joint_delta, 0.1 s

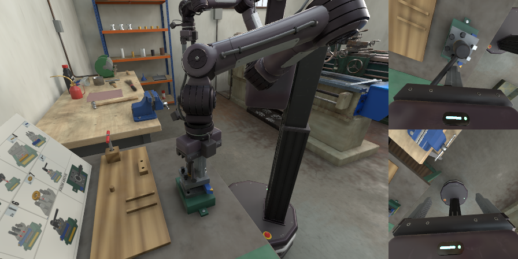R joints 155 3 -124 83 -77 68 157, 443 -20 358, 0 0 -100, 0 -100 0, 110. L joints 42 137 -60 113 -69 27 -131, 190 583 136, 0 0 -100, -54 -84 0, 0. Torso joints 693. Base. Camera 60 961 481, 31 -83 -47, -94 -34 -3

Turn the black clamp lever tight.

R501499498498500502497500 L436445566444494506521501 T499 B500500500
